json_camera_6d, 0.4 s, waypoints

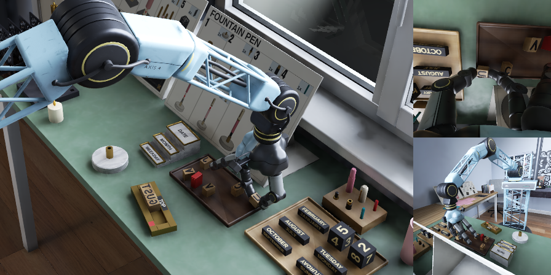R 118 132 1586, -6 77 64, -62 -53 58, 22, tips 0 -23 177, 30 125 156, 0 22 179, -30 125 156. Camera 1113, 4 -79 -62
{"arm": {"position": [0.118, 0.132, 1.586], "rotation": [-0.780, 0.358, -0.513, -0.622, -0.529, 0.577], "gripper": 0.022, "thumb": [0.000, -0.023, 0.177], "index": [0.030, 0.125, 0.156], "middle": [0.000, 0.022, 0.179], "ring": [-0.030, 0.125, 0.156]}}

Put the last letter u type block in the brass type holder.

{"arm": {"position": [0.099, 0.082, 1.544], "rotation": [-0.913, 0.220, -0.342, -0.403, -0.604, 0.688], "gripper": 0.007, "thumb": [0.000, -0.016, 0.174], "index": [0.030, 0.125, 0.157], "middle": [0.000, 0.008, 0.174], "ring": [-0.030, 0.125, 0.157]}}
